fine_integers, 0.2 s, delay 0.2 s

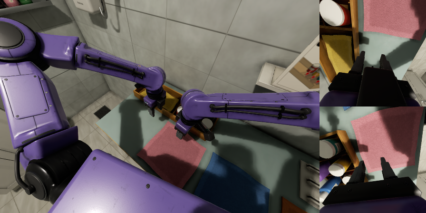R 345 6 921, 1 0 -100, -94 35 -1, 46. L 404 165 921, 1 0 -100, -94 35 -1, 46. Base. Head 22 54. Camera 118 28 1391, 55 22 -81, 38 -93 0
34453,594,92059,-17823,25766,-11,4579,40407,16501,92096,-17830,25815,-73,4603,0,0,0,3856,9421

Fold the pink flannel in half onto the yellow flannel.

28565,-3319,89334,-18085,25645,-1,4579,34211,12761,89358,-18135,25653,-66,4603,-2,0,2,3851,9420
